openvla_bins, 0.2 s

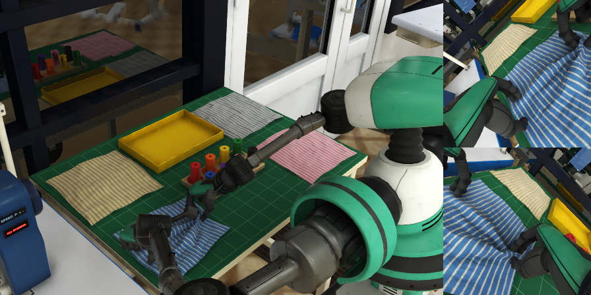R -58 188 1394, -5 83 55, -83 -34 44, 5, tips 15 39 122, 24 59 124, 7 59 124, -10 43 56, -22 42 51. L -190 266 1272, -1 80 59, 54 50 -68, 39, tips 15 -23 124, 24 -76 125, 6 -77 125, -10 -40 60, -21 -40 54. Base. Camera 1764, 4 -82 -57

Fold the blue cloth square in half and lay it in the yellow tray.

128 128 128 128 128 128 5 128 128 128 128 128 128 128 128 128 128 128 128 128 128 128 128 128 128 128 128 128 85 128 125 128 128 129 128 128 130 128 128 127 128 128 128 128 128 128 128
